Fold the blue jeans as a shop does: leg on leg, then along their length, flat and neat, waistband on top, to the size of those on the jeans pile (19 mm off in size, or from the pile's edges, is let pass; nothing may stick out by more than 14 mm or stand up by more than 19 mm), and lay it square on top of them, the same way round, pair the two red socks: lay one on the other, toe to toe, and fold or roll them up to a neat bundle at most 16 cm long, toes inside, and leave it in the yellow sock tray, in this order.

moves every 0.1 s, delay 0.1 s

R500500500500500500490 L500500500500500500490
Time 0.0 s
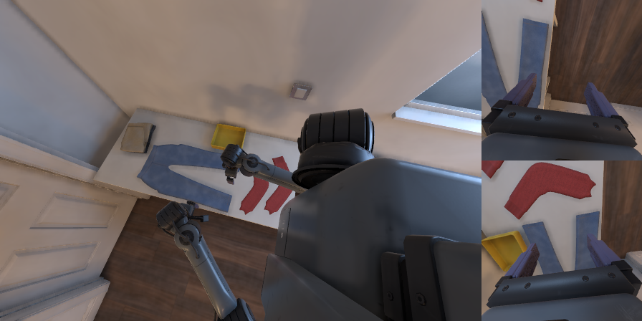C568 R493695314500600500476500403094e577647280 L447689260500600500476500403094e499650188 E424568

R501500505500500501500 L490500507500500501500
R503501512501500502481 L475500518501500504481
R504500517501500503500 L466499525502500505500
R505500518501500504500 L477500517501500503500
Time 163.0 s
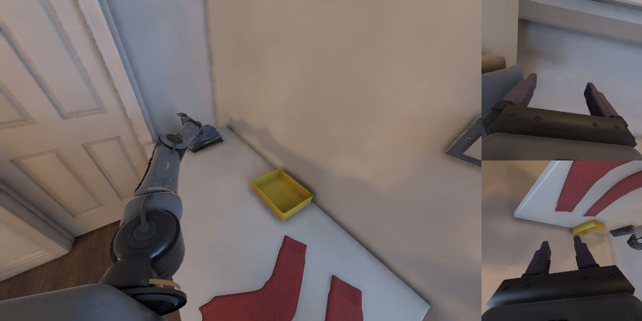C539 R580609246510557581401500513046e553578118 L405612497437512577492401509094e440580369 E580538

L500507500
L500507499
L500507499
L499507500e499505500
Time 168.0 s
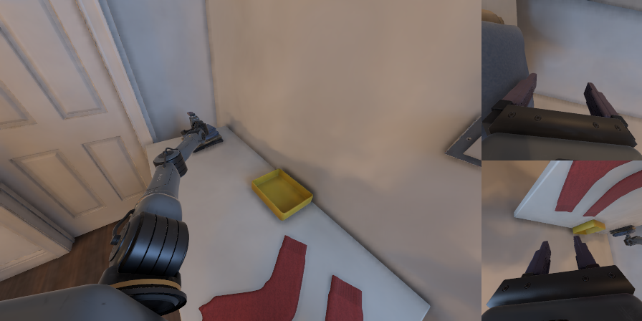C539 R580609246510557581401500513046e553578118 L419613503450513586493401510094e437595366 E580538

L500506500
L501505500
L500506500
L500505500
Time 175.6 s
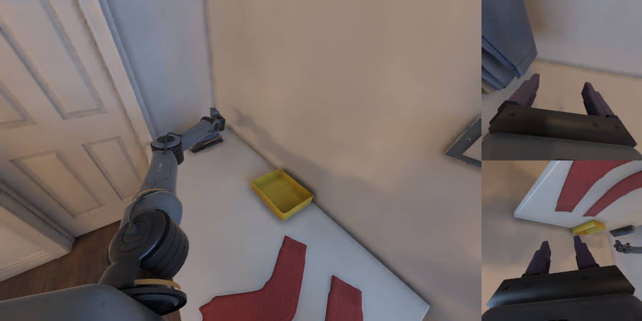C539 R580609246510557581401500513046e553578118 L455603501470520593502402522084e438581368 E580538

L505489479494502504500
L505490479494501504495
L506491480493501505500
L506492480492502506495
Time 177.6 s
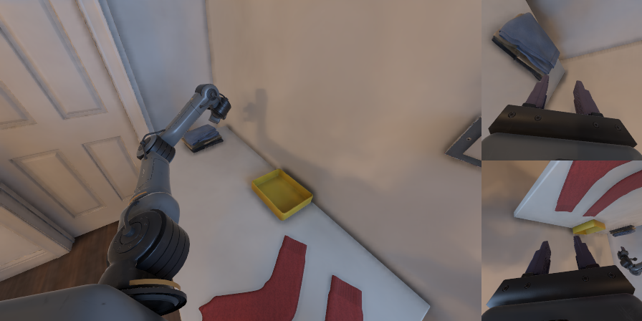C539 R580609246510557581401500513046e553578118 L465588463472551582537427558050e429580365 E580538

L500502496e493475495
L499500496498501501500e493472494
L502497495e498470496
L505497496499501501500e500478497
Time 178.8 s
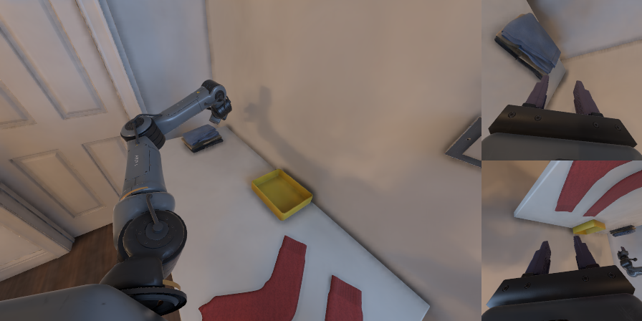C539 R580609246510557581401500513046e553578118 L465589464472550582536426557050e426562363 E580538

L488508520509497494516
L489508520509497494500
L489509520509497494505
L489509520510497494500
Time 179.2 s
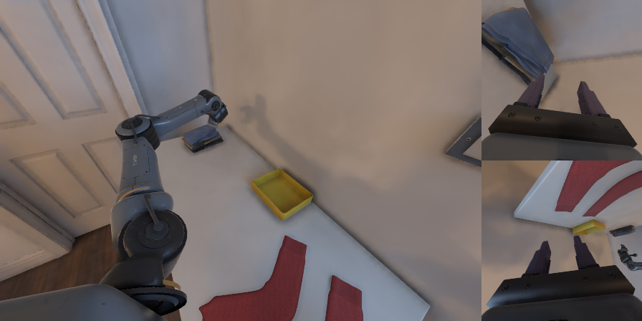C539 R580609246510557581401500513046e553578118 L460592473471541586526416548071e424562361 E580538

L489508520510498494504
L489508519509498494500
L490509519509498494505
L490509519510498494500
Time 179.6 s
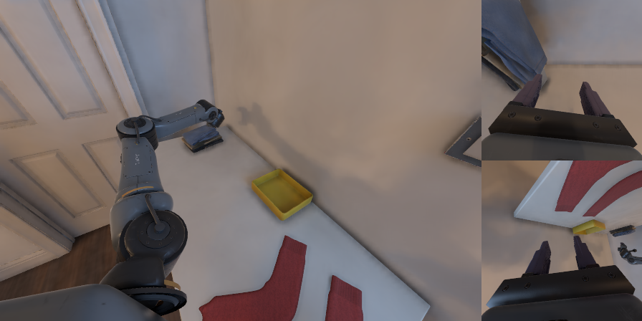C539 R580609246510557581401500513046e553578118 L455596482471531590516408537080e423562361 E580538

L490509519510499494504
L490510520508499495500
L490510521506499496503
L491510523506499496500
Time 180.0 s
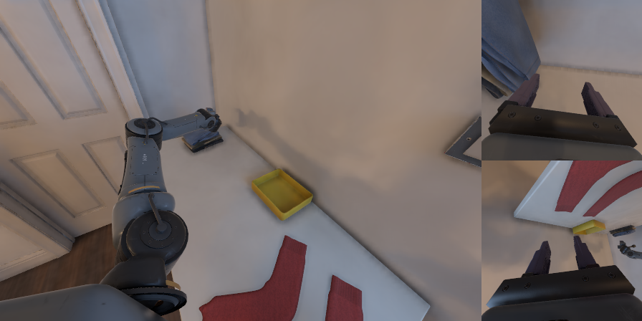C539 R580609246510557581401500513046e553578118 L450600491470521593507403525087e426563363 E580538

L492511523506499496504
L492511522506499496500
L493511520506499496504
L495511515506500496500
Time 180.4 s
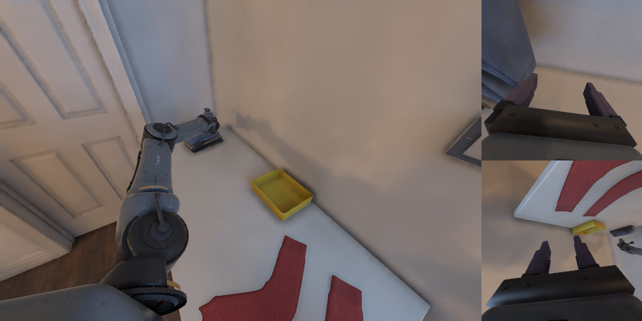C539 R580609246510557581401500513046e553578118 L446605501470515594501401515094e434569367 E580538

L497511511506500496500
L497511507
L499511504
L499510502
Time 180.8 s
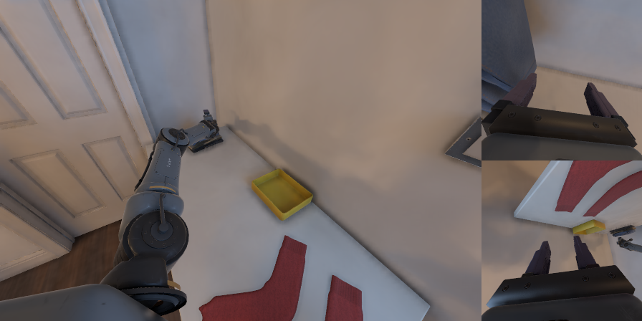C539 R580609246510557581401500513046e553578118 L445610505470510595497400509094e442575369 E580538

L500509501
L500508500
L500508500
L499507500
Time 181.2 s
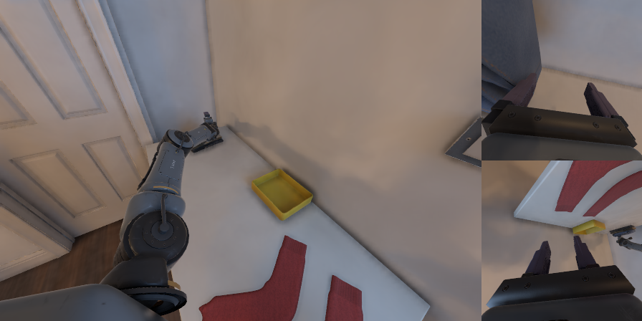C539 R580609246510557581401500513046e553578118 L444614506470510595497400509094e445577370 E580538

L500506500
L500506500
L500505500
L500503500
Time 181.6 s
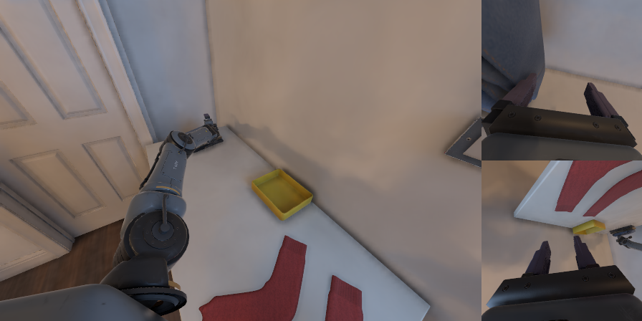C539 R580609246510557581401500513046e553578118 L444616506470510595497400509094e446578370 E580538

L500502500
hold
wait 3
L501501501
hold
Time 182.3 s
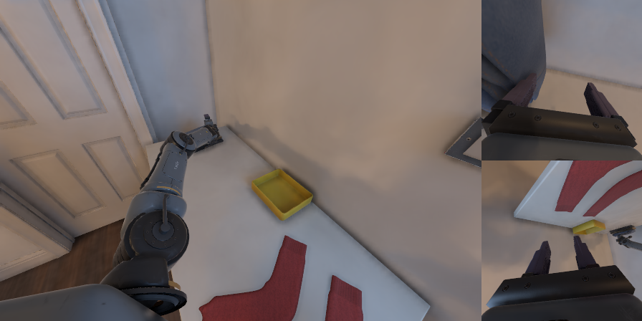C539 R580609246510557581401500513046e553578118 L444617506470510595497400509094e447579370 E580538

L502500501
L502500501
L502500501
L502500501
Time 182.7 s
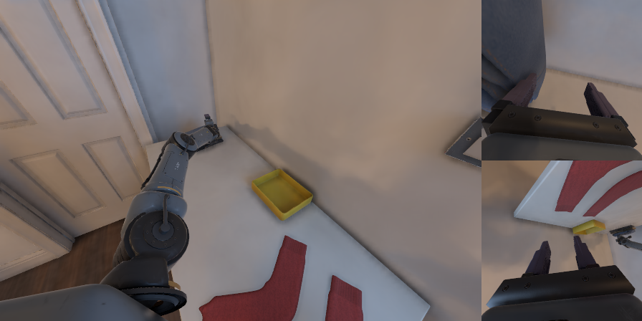C539 R580609246510557581401500513046e553578118 L445617506470510595497400509094e448580370 E580538

L502500502
L502500502
hold
hold
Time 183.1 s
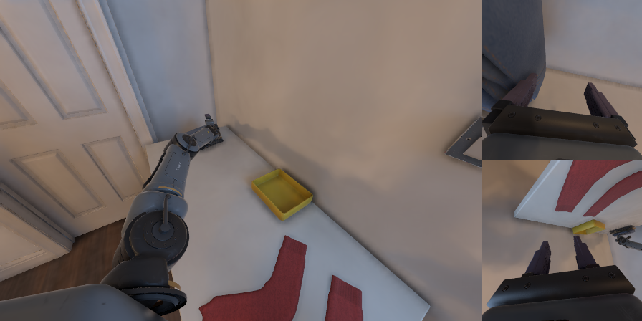C539 R580609246510557581401500513046e553578118 L446617507470510595497400509094e450581371 E580538

hold
L501494500
L501489500
L500487501
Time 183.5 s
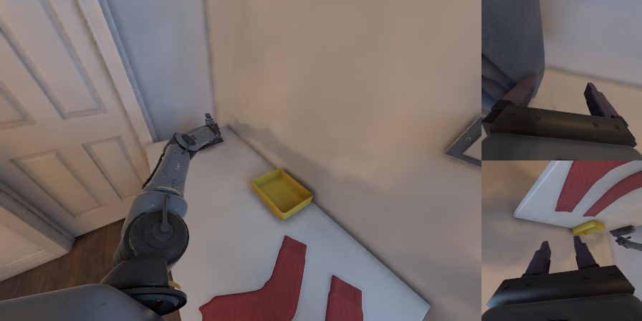C539 R580609246510557581401500513046e553578118 L446615507470510595497400509094e449580371 E580538

L500488500
L500492499
L500496499
L502498499497498499500
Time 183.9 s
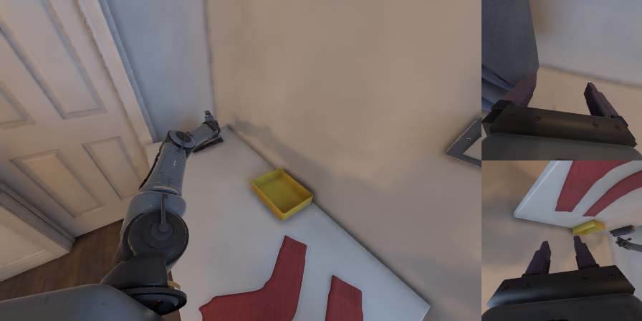C539 R580609246510557581401500513046e553578118 L446611507470510595497400509094e446578370 E580538

L505500498494497498500
L507501497493497497500
L509502496493497497500
L510503495493496497500
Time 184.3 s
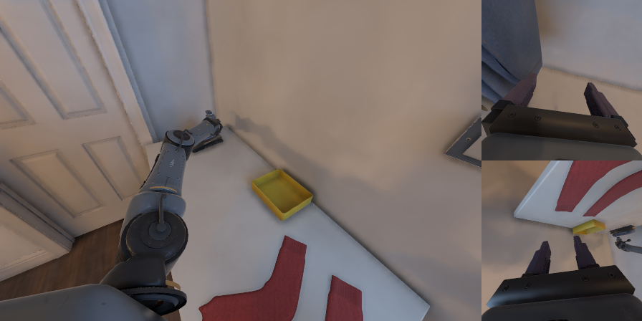C539 R580609246510557581401500513046e553578118 L448611506467519592493402518094e447577370 E580538

L510503495493496497500
L508503496493497497500
L506504497493497497500
L503504498
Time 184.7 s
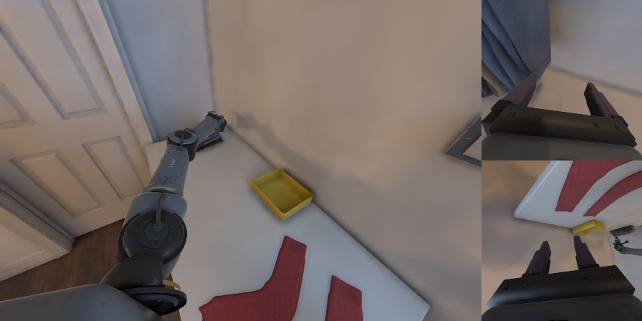C539 R580609246510557581401500513046e553578118 L452613504463531588487405528094e450577371 E580538

L502505499
L500507499499500500500
L500508499
L500508499
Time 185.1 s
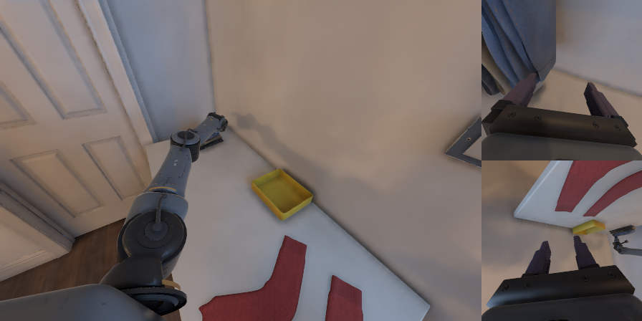C539 R580609246510557581401500513046e553578118 L453615503463534587486406530094e453578371 E580538

L500508499
L501508500
L501507500
L501505500
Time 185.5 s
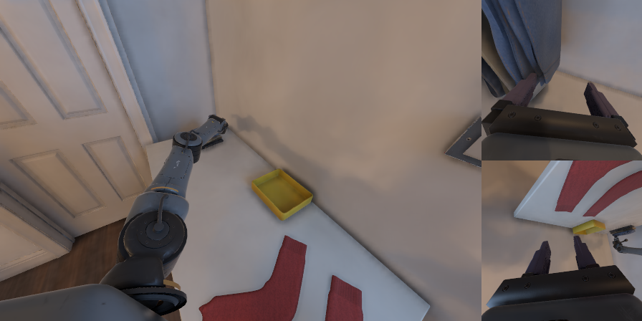C539 R580609246510557581401500513046e553578118 L453619503463533587486406530094e454579371 E580538

L500503500
hold
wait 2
L500501500
hold
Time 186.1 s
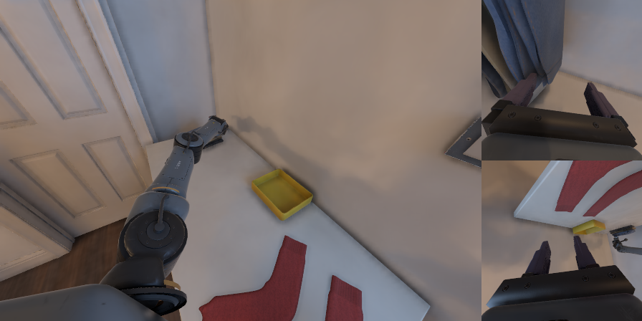C539 R580609246510557581401500513046e553578118 L453620503463534587486406530094e455580371 E580538

hold
L501500501
hold
L502500501
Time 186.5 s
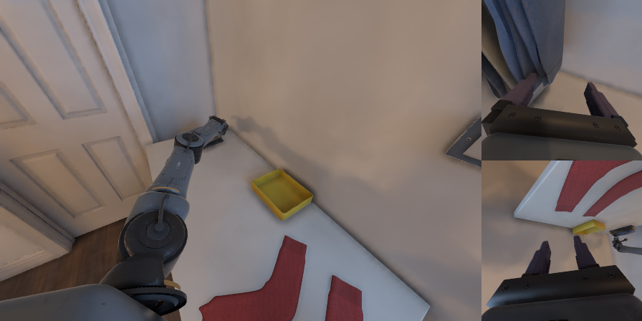C539 R580609246510557581401500513046e553578118 L454620503463534586486406530094e455580371 E580538

L502500501
L503500501
L502500502
L502500502
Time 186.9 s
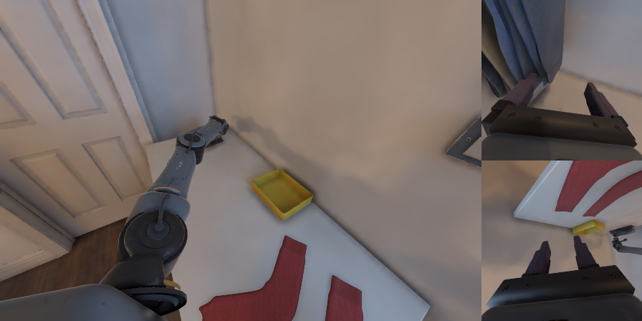C539 R580609246510557581401500513046e553578118 L454620503463534586486406531094e457581371 E580538

L503500502
L503500502
L503500502
L503500502
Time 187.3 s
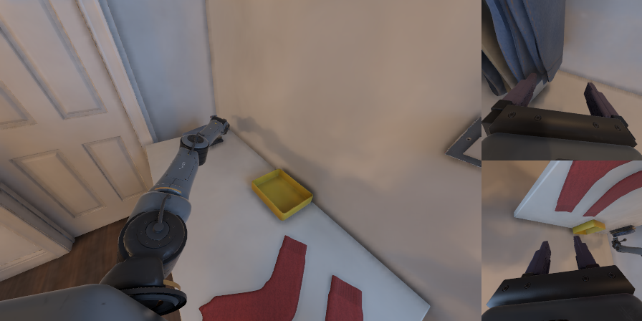C539 R580609246510557581401500513046e553578118 L455620504463534586486406531094e460582371 E580538

L503500502
hold
hold
hold
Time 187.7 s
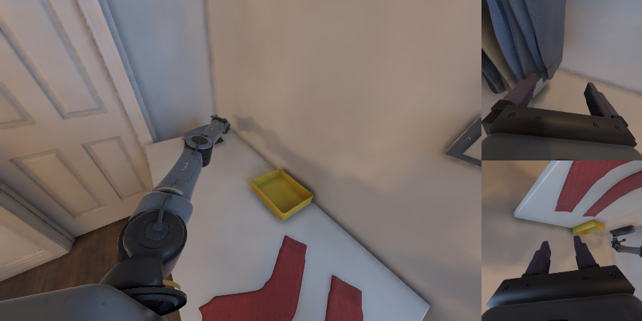C539 R580609246510557581401500513046e553578118 L456620505463534586486406531094e463583371 E580538

L500493500500501502500
L500487499499502504500
L498485498498503504500
L498486498498503503500
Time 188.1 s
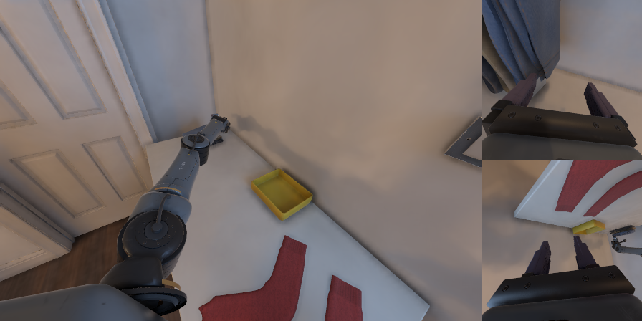C539 R580609246510557581401500513046e553578118 L456617505463533587489406531094e459581371 E580538

L499489498499503503500
L501493498498504505496
L500497499496505509500
L500499499495507512492
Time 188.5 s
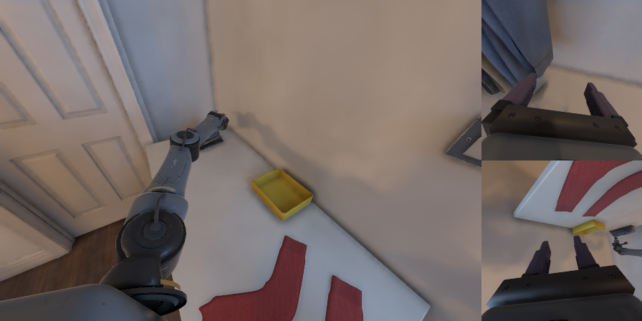C539 R580609246510557581401500513046e553578118 L456612504466534588497406535094e452578371 E580538

L501499499494508513500
L501499499493508514489
L501500499493508514500
L501500499494508514496
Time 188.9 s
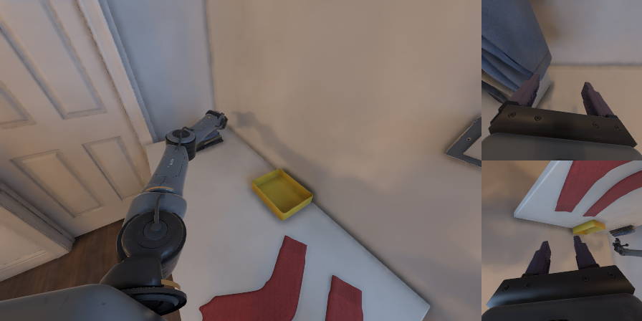C539 R580609246510557581401500513046e553578118 L456612503469535588520412542083e449576371 E580538

L501499499494508514500
L501500499494509514496
L501500499495509513500
L501500499495508513496
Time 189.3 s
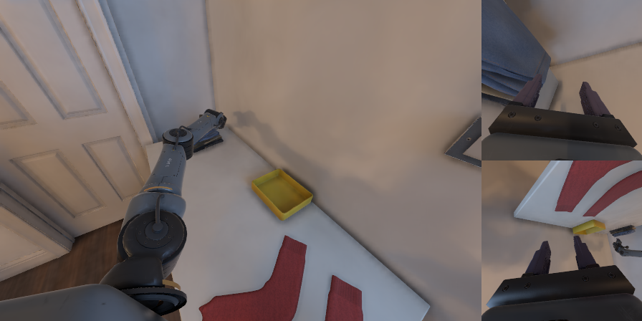C539 R580609246510557581401500513046e553578118 L457612503472537589544423546075e447575370 E580538

L501500499494508514500
L502500499494508514500e496502499
L502501498495509514500
L502502497495509515496
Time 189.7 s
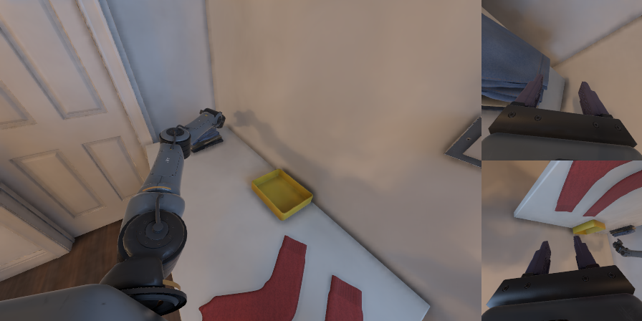C539 R580609246510557581401500513046e553578118 L457612502475539589565439545071e445575370 E580538

L502504497495508515500
L505505497495508514500
L506506497495509515500
L505508497496509515497
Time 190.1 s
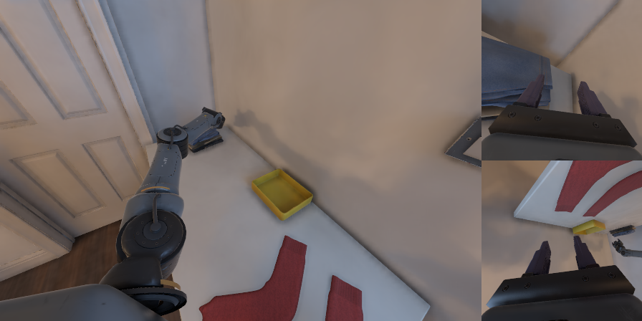C539 R580609246510557581401500513046e553578118 L459613501478541589582459539067e443574370 E580538

L504509497496509515500
L504510496496509515500
L503510497496509515500
L503510498496509515497
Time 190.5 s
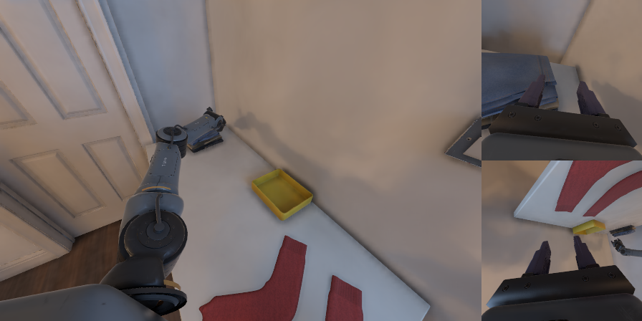C539 R580609246510557581401500513046e553578118 L461617499481542589594483528064e442573369 E580538

L503509498496509515500
L502509499496508514500
L500509500497507512500
L501510500498506510500
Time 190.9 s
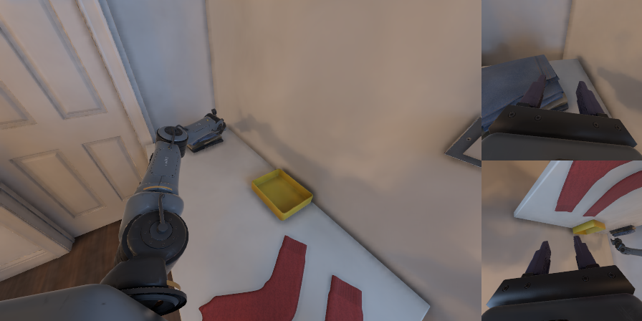C539 R580609246510557581401500513046e553578118 L462621499483543589599507516061e443573369 E580538

L500510499498505509500
L500510500498505509500
L500510500498505509500
L500509500498505508500
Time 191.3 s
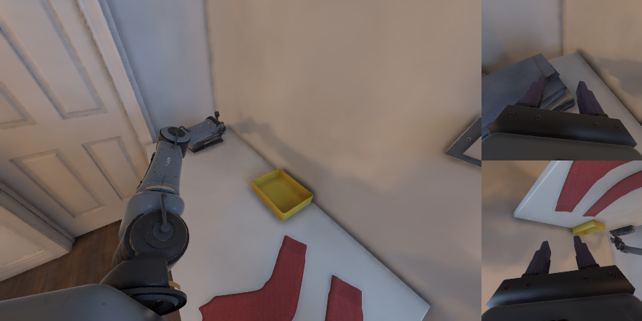C539 R580609246510557581401500513046e553578118 L462626499484543589597522507061e444574370 E580538

L500508500499503505500
L500508500
L500508500
L500507500
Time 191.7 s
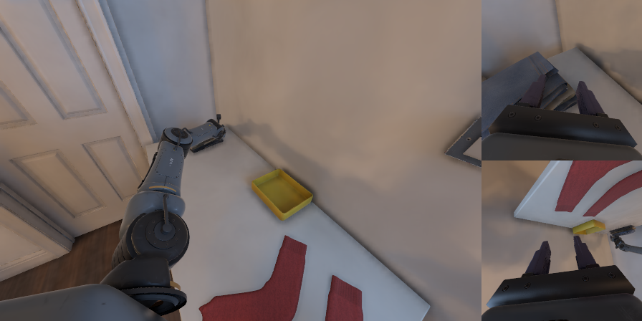C539 R580609246510557581401500513046e553578118 L462630499485544589595530502061e445575370 E580538

L500506500
L500505500
L500504500
L500503500
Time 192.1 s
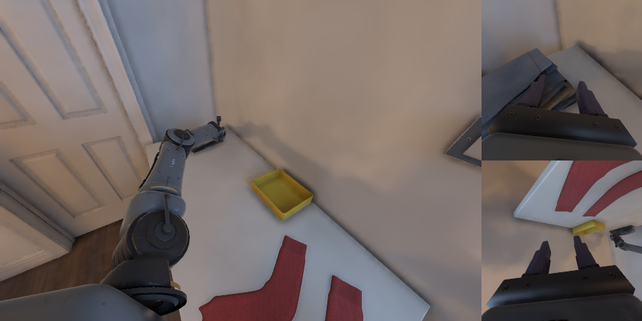C539 R580609246510557581401500513046e553578118 L462633499485544589595530502061e446576370 E580538

hold
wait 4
L501500500
hold
L501501501
